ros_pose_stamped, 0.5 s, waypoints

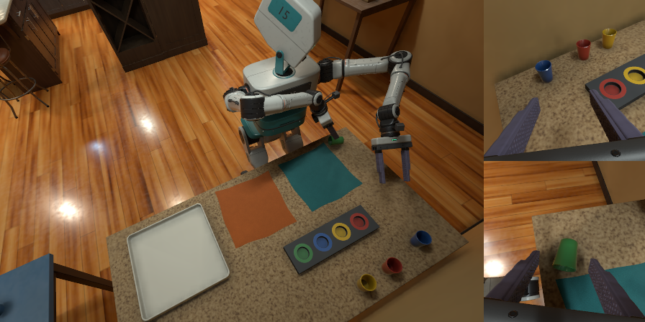R 296 163 104, 12 50 -86, 97 -24 -1, 80. L 647 193 154, 77 -25 -59, -31 -95 0, 80. Base. Camera 905 -465 995, -57 14 -81, 36 93 -8
right_pose: {position: {x: 0.2956, y: 0.1626, z: 0.1039}, orientation: {x: -0.760, y: -0.592, z: -0.210, w: 0.167}}
right_gripper: {position: 0.0800}
left_pose: {position: {x: 0.6472, y: 0.1927, z: 0.1535}, orientation: {x: 0.880, y: -0.139, z: 0.450, w: 0.069}}
left_gripper: {position: 0.0805}
base: {forward: 0.0000, left: 0.0000, turn_left: 0.000}

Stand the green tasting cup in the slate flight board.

right_pose: {position: {x: 0.2968, y: 0.1583, z: 0.0968}, orientation: {x: -0.779, y: -0.575, z: -0.201, w: 0.150}}
left_pose: {position: {x: 0.6471, y: 0.1929, z: 0.1537}, orientation: {x: 0.880, y: -0.139, z: 0.450, w: 0.069}}
base: {forward: 0.0003, left: 0.0000, turn_left: 0.000}
